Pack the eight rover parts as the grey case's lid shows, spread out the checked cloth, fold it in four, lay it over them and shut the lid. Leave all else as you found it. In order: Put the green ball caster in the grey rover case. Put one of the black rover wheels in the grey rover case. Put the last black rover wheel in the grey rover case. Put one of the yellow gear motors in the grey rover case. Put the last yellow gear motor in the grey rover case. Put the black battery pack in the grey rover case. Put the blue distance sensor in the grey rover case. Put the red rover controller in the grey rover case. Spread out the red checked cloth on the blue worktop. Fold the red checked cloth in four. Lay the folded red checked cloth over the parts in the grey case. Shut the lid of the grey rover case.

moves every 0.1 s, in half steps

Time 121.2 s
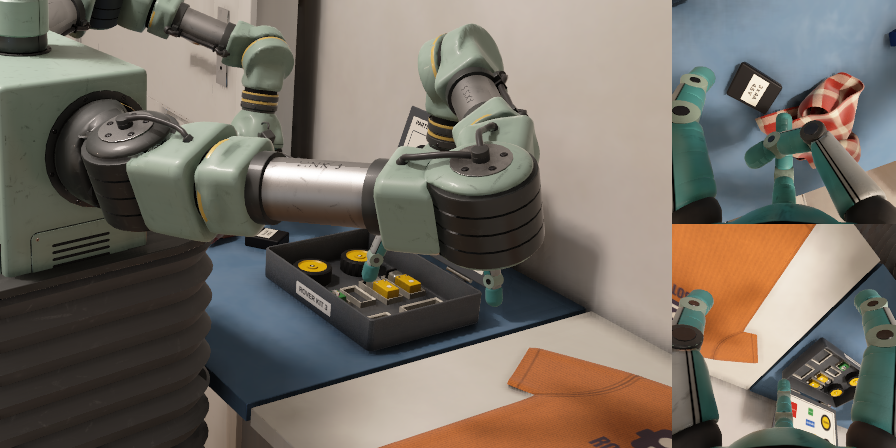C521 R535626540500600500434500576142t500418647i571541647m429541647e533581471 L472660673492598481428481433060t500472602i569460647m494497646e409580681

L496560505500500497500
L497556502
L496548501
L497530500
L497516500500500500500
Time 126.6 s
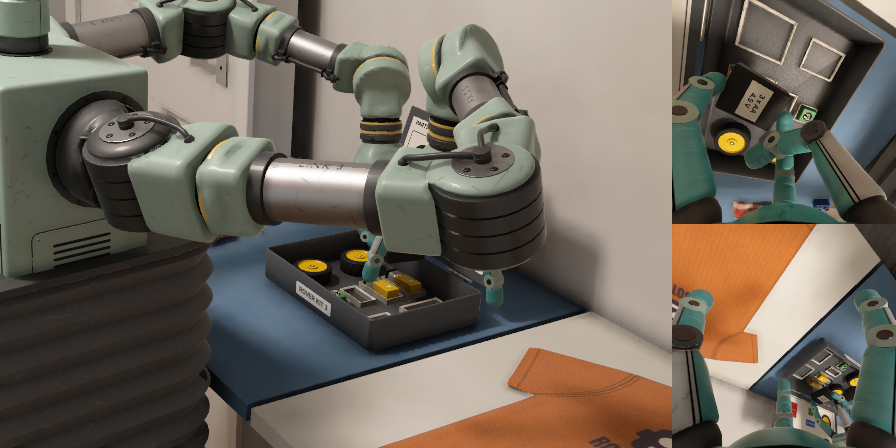C521 R535627540500600500434500576142t500418647i571541647m429541647e533580471 L525652616507598482496482402051t500472603i560466647m497499643e455582649

L576520411499466498500
L554532438502476499500
L528540464502486499500
L509534486
hold
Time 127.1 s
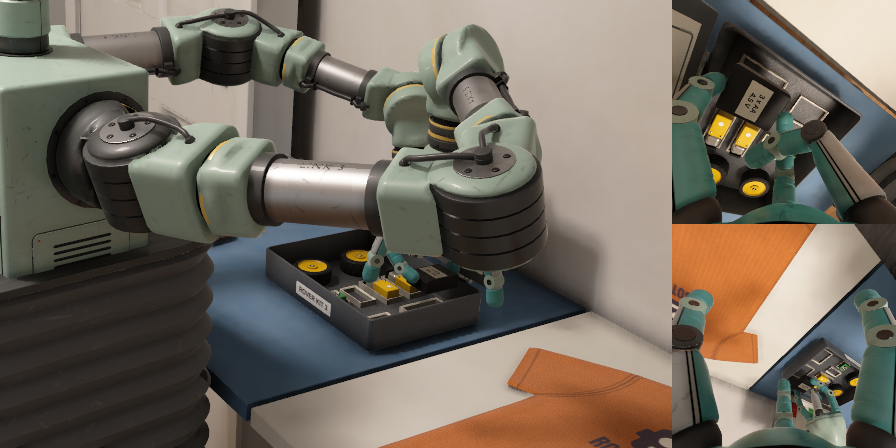C521 R535627540500600500434500576142t500418647i571541647m429541647e533580471 L536658604509598483512482402051t500472602i560466647m497499643e463587636

hold
L497500500
hold
hold
L497510500
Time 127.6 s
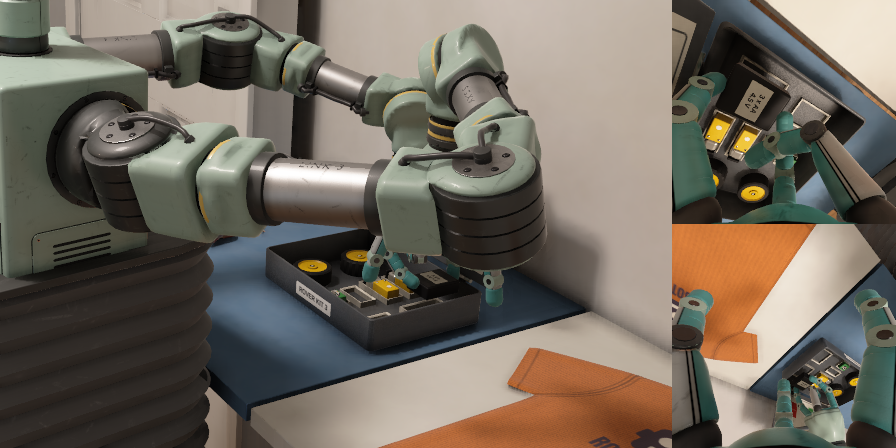C521 R535627540500600500434500576142t500418647i571541647m429541647e533580471 L536659604510598483512482402051t500472602i560466647m497499643e464588636

L496522501
L496536501
L496540501
L496538501
L497534500
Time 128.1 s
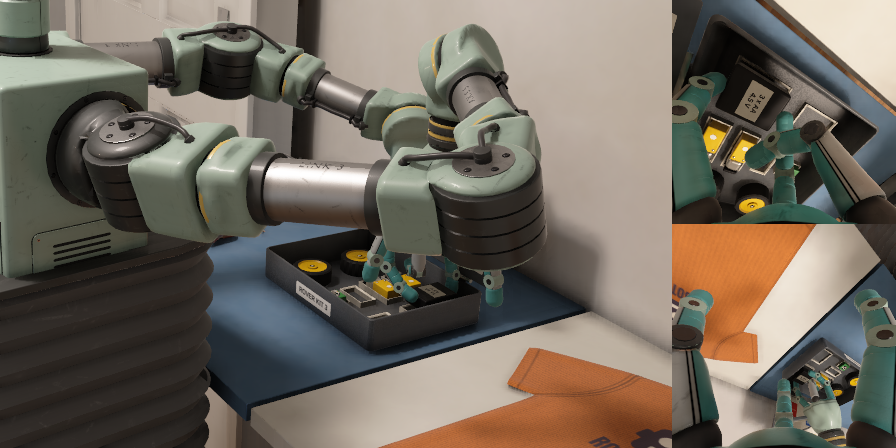C521 R535627540500600500434500576142t500418647i571541647m429541647e533580471 L536666604510598483512482402051t500472603i560466647m497499643e464592635

L497522500
hold
hold
hold
hold
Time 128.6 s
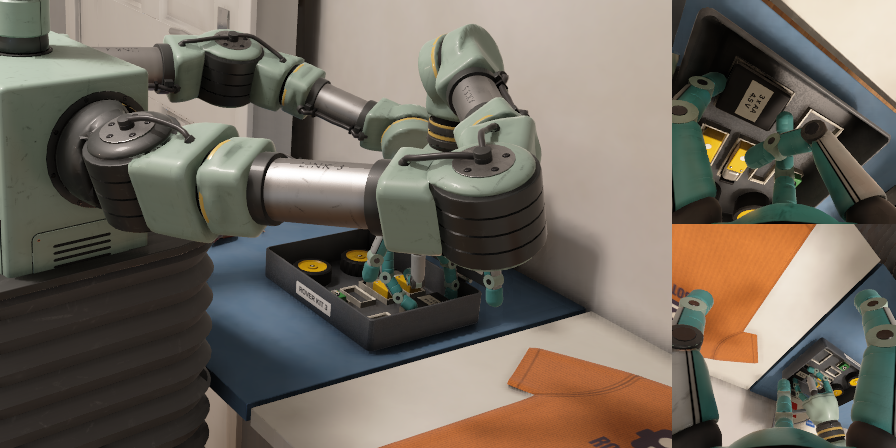C521 R535627540500600500434500576142t500418647i571541647m429541647e533580471 L536669604510598483512482402051t500472602i560466647m497499643e464595635

Li502499500m493496502
Li504498500m494497501
Lm495497500
Lm494496501
L496498501i500500499m494496502
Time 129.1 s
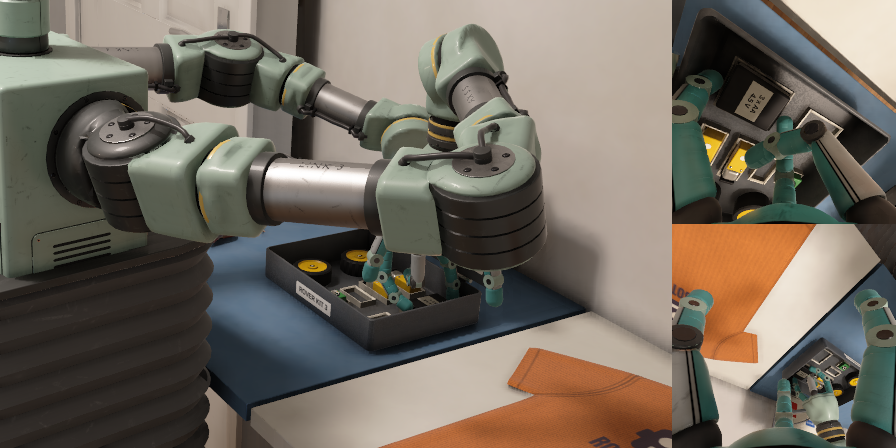C521 R535627540500600500434500576142t500418647i571541647m429541647e533580471 L536669604510598483512482402059t500472602i564464647m491496644e464594635

Li499500500m496497502
hold
Li499500500m500500501
hold
hold
L497474500
